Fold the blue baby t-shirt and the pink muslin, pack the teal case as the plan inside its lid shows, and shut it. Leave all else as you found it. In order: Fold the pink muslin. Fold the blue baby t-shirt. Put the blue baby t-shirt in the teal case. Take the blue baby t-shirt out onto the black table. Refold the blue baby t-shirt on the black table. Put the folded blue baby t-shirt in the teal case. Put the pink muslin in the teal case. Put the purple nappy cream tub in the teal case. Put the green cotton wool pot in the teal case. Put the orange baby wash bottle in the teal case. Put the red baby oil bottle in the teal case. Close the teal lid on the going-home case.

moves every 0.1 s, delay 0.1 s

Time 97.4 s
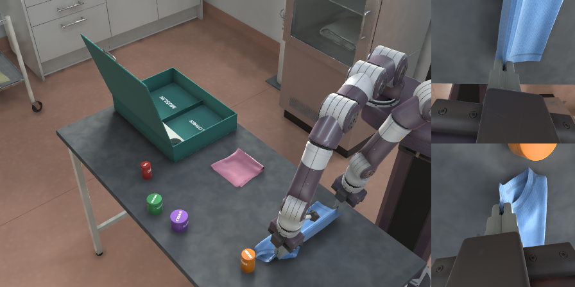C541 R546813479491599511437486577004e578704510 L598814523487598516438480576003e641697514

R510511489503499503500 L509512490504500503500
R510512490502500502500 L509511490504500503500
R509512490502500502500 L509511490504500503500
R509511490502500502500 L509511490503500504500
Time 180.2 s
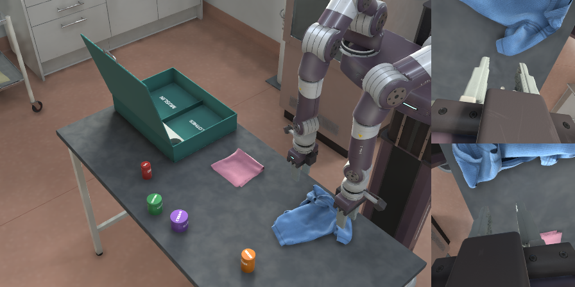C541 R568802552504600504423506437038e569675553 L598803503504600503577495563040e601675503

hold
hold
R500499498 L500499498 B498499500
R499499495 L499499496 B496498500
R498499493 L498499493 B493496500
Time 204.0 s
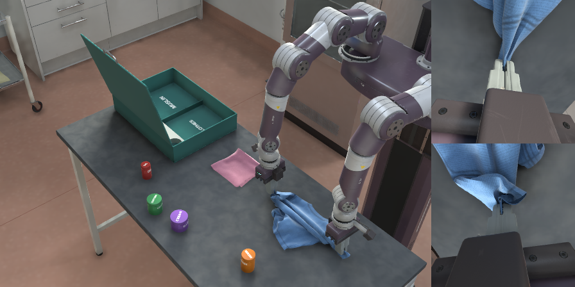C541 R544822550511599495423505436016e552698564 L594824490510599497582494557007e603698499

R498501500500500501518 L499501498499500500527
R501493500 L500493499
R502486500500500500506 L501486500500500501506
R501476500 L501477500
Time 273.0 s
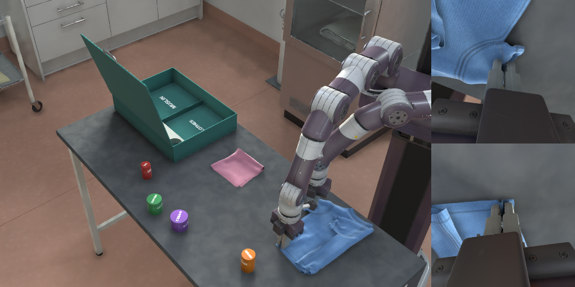C541 R550826498496600497436500577007e576710528 L581828541506600506412503548007e624719537

hold
hold
hold
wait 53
R501498500 L504498499500501500500
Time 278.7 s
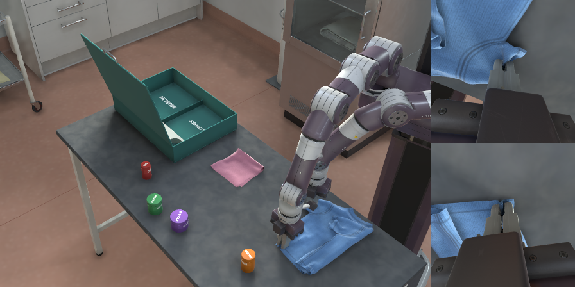C541 R550826498496600497436500577007e576710528 L581828541507600506412503548004e624719537

R501494499 L505491497500502500500
R502490498501500502495 L505484495501503501500
R503488497501500504500 L506480494502505502500
R504489497503500505500 L508479492504507504500
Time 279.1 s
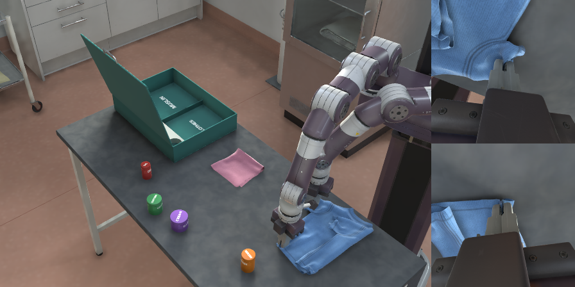C541 R550823497493600498436498577004e577706527 L582823539505600507414501552004e623710536

R504491497504500506500 L510481491505508504500
R503492496504500507500 L510484490505508505500
R504494496504500507500 L509487490505508505500
R504495497504501507500 L509489489505508506500
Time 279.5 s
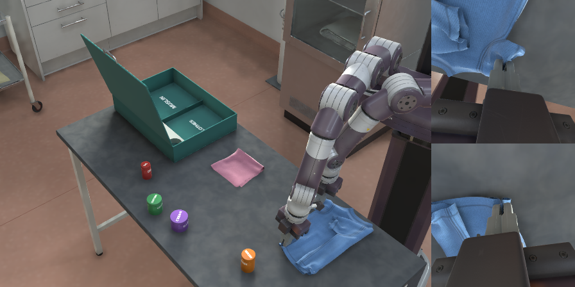C541 R552820496485599503437488577004e581704524 L586816535499599514421491561004e624699530

R504496497503501507500 L510491489506508506500
R504496496503500507500 L511492488506508506500
R504496496504500507500 L511492489506508506500
R504497497504500507500 L510494489505508507500
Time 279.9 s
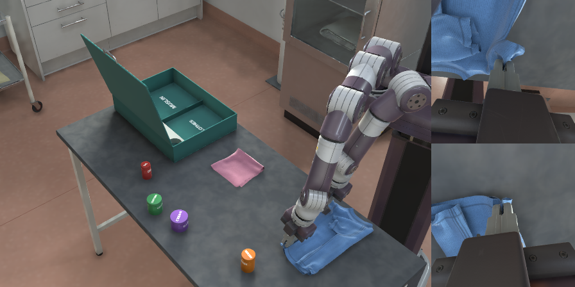C541 R553819494475597508439478576004e586705522 L590812530492597522430479568004e626694523

R504498498504500507500 L510497490505508507500
R503498498503500506500 L509500490505508507500
R503498498503500506500 L509501490505507508500
R503499497503500506500 L509502490505507508500
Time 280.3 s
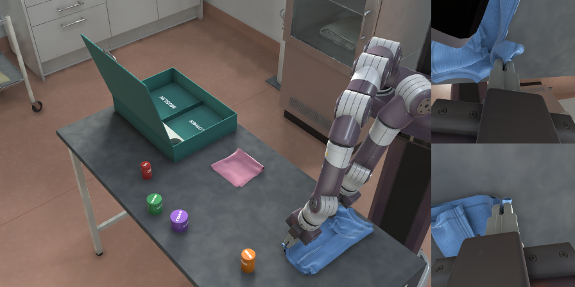C541 R554819493467594513442469575004e590706519 L593812526485594530440467573004e629693516

R503500497503500506500 L509503490505507508500
R503500498503500506500 L509504490505507508500
R503500498503500506500 L509505491505507508500
R503501499503500506500 L508507491505506508500
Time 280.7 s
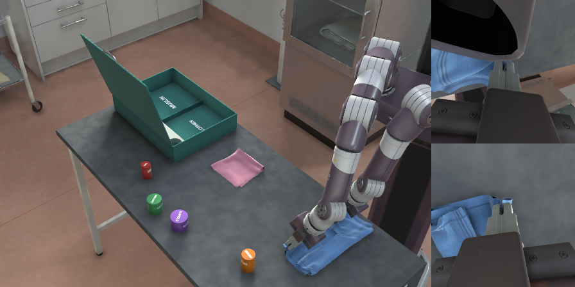C541 R555819492459590517445461574004e594709518 L597814521479590539452456575003e632696508

R503502499503500506500 L508509491505506509500
R503503499503500506500 L508510491505506509500
R502502499503500506500 L508510492505505509500
R502502500503500505500 L507508493504504507500
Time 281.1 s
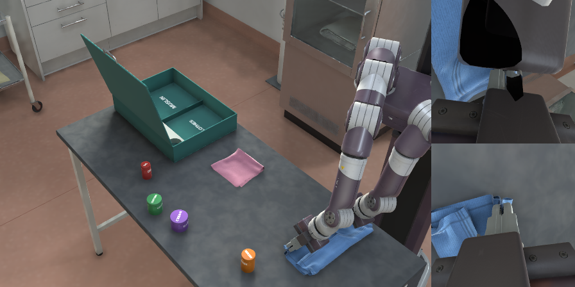C541 R556820491452585521448453572004e598714516 L600818518471583548464444575003e635704500

R501501500502500503500 L505506496502502505500
R501501500501500502500 L503503498
L501501500500501501500
Re500503501 Le509505504
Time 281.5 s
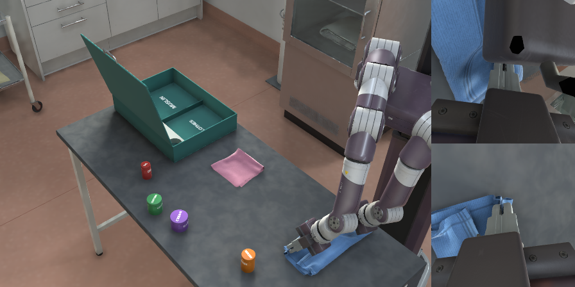C541 R556821491449583523450450571004e599717516 L601820516469581550469441575003e637707498

L501499501
hold
hold
R501499501
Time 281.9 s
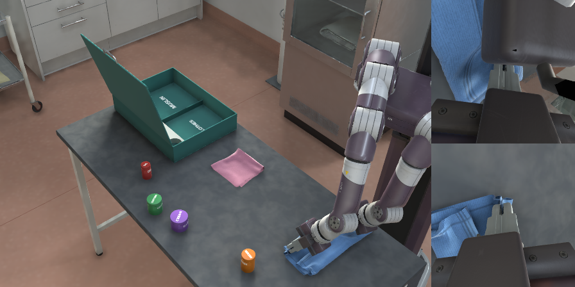C541 R556821491449583523450450571004e599717516 L601820517469581550469441575003e639707499

hold
R503498498501500505500 L501499500502500501500
R505498496502500509516 L502499500503500502516
R505497496 L502498499
